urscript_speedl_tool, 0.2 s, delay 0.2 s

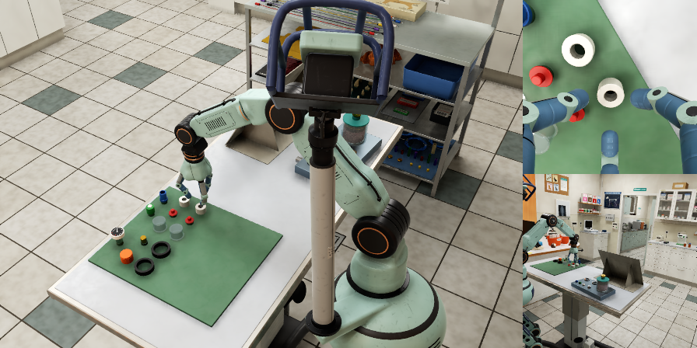R -198 1151 1263, 1 100 0, 100 -1 -7, 46, tips 0 -31 146, 27 15 147, -27 16 146. Base. Camera 1225, 0 64 76, 100 0 0

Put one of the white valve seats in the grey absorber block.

speedl(in_tool([-0.002, 0.002, 0.030, 0.00, 0.00, 0.00]), a=5)
rq_move(173)
set_thumb([0.000, 0.000, 0.000])
set_index([0.000, 0.000, 0.000])
set_middle([0.000, 0.000, 0.000])
set_base([-0.001, 0.001, 0.00])
